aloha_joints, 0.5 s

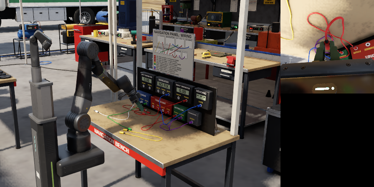R joints -14 21 111 -46 37 88, 525 -29 130, 42 -35 -84, 63 78 -1, 12. Torso joints 339. Base. Camera -794 -1802 878, 57 77 -28, 81 -59 0
[-0.250, 0.360, 1.937, -0.806, 0.650, 1.540, 0.11, 0.339, 0.000, 0.000, 0.000]

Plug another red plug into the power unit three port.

[-0.234, 0.510, 1.758, -0.599, 0.392, 0.897, 0.00, 0.339, 0.000, 0.000, 0.000]
